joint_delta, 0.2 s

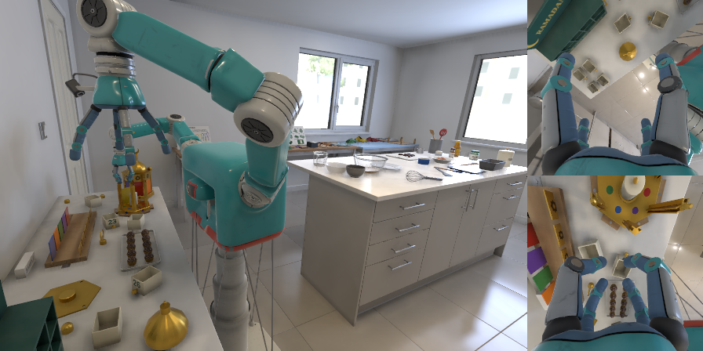R joints 83 115 -82 121 -74 83 71, 309 -494 203, -2 -1 -100, -66 75 0, 36, tips 0 -25 123, 25 0 123, 0 25 123, -25 0 123. L joints 138 77 -95 88 -50 113 -47, 380 316 483, 0 0 -100, 0 -100 0, 126, tips 0 73 123, 73 0 123, 0 -73 123, -73 0 123. Torso joints 417. Base. Camera 434 844 577, -54 -80 -27, -83 55 4

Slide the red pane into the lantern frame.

R490458498453492490408501t500499500i500500500m500500500r500500500 L498497500497499499499500 B499500499
